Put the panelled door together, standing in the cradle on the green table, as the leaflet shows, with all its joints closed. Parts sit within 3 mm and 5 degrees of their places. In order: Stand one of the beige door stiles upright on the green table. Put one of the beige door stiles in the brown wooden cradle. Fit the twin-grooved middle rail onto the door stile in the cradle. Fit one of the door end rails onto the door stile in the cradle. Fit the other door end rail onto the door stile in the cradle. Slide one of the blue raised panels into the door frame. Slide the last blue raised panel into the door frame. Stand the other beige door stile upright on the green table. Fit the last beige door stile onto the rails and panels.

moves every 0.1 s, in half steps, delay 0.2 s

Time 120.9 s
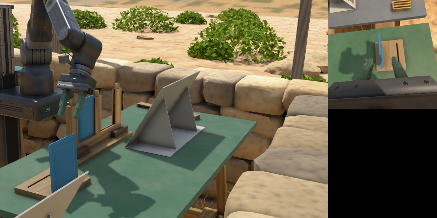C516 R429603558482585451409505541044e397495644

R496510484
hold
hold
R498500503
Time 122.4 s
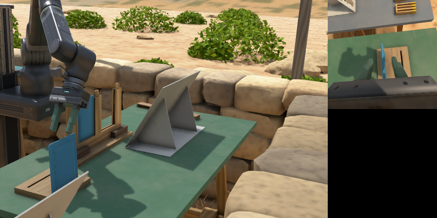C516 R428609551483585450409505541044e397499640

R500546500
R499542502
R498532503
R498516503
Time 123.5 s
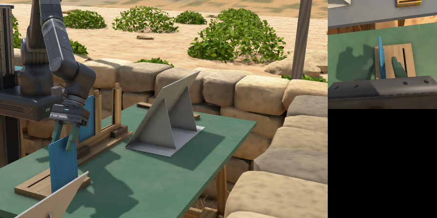C516 R428621550482585450409505541044e399505635

R499498502498500499460
R498498503500500500480
hold
R498486503
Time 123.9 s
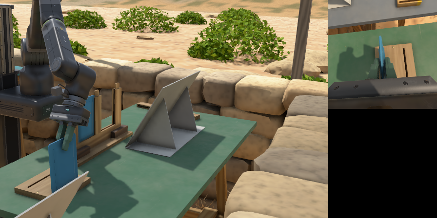C516 R428621550483585450409506541013e399505635

R498464503
R498436508
R497414517
R502402540
R510404570501500503500
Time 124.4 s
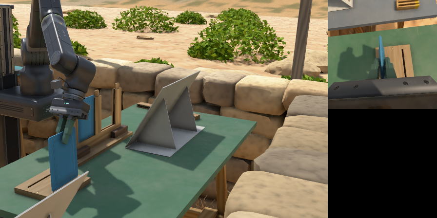C516 R427612551483585450409505541013e397498640

R515412590
R519418596
R517422600501502503500
R516426604
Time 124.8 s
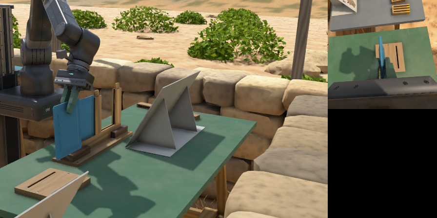C516 R430592567482585450409504541013e394484658

R519430608
R520432610502500501500
R520438610
R520444613501502503500
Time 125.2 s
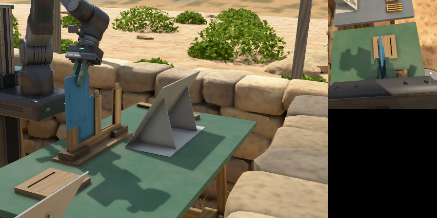C516 R434576589480585450409503541013e390474677

R520452618
R521458620502500501500
R523464621
R523472624502500501500
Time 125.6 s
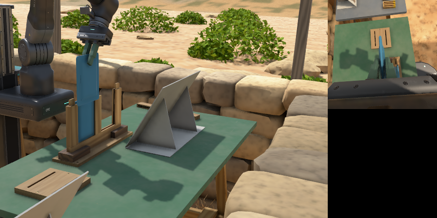C516 R438564614479585451409502542013e384468694

R523482624
R523490624501500503500
R523498621
R521506616
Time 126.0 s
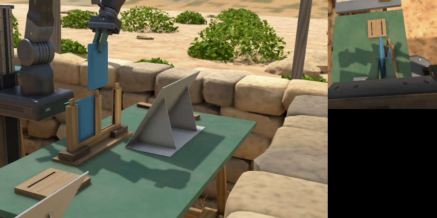C516 R443559641479585451409501541013e379466704

R514516591
R509526556
R507524525
hold
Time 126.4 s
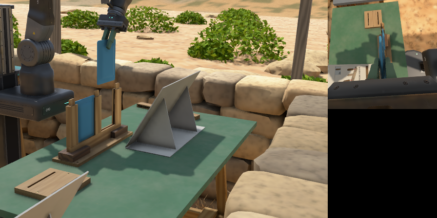C516 R447561663478584451409500541013e380466707

R499502502
hold
hold
hold
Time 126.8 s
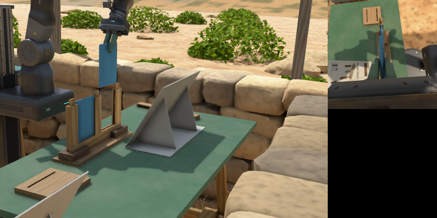C516 R448563665478585452409500541013e381466707

hold
R499498497
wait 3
R499514502
R496530502
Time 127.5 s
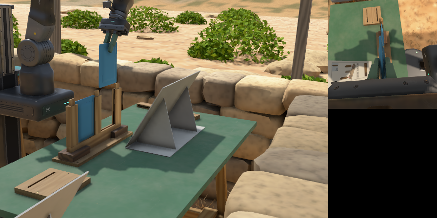C516 R448563664478585451409500541013e381466707

R496534502
R496530502
R497524501
R500516500
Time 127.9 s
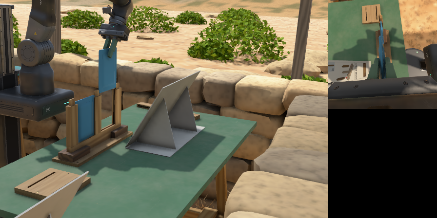C516 R447570665478585451409500541013e384467705

R499508502
hold
hold
hold
